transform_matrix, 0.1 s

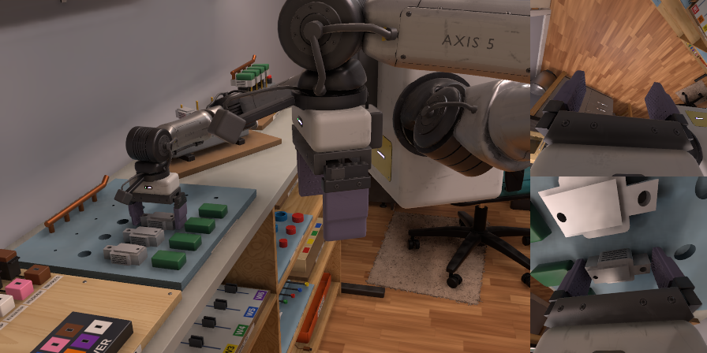R 493 -218 936, 0 0 -100, 90 -44 0, 94. L 283 440 1239, 0 0 -100, 0 -100 0, 94. Base. Camera 417 943 1476, -13 -92 -37, -99 16 -5
right matrix: 0.439 0.898 0.000 0.493 0.898 -0.439 0.001 -0.218 0.001 0.000 -1.000 0.936; gripper: 0.094
left matrix: 1.000 0.000 0.000 0.283 0.000 -1.000 -0.001 0.440 0.000 0.001 -1.000 1.239; gripper: 0.094
base: 0.000 0.000 0.000

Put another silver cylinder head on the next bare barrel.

right matrix: 0.439 0.899 0.001 0.493 0.899 -0.439 0.002 -0.218 0.002 0.000 -1.000 0.936; gripper: 0.054
left matrix: 1.000 0.000 0.000 0.283 0.000 -1.000 0.000 0.440 0.000 0.000 -1.000 1.239
